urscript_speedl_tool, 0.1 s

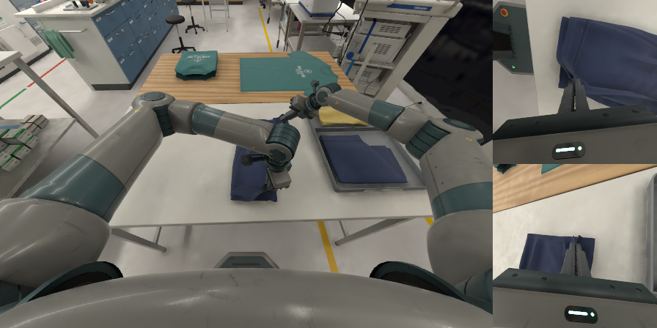R 189 554 675, -45 79 42, 87 49 0, 3. L 84 543 285, 0 100 9, -24 -8 97, 4. Base. Head 0 54. Camera 1415, 0 82 58, 100 0 0

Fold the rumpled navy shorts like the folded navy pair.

speedl(in_tool([0.016, -0.071, -0.035, -0.07, 0.03, -0.05]), a=5) # right
rq_move(255) # right
speedl(in_tool([0.022, 0.013, -0.030, 0.00, 0.01, -0.09]), a=5) # left
rq_move(244) # left
set_base([0.000, 0.000, 0.00])
set_head([0.00, 0.00])
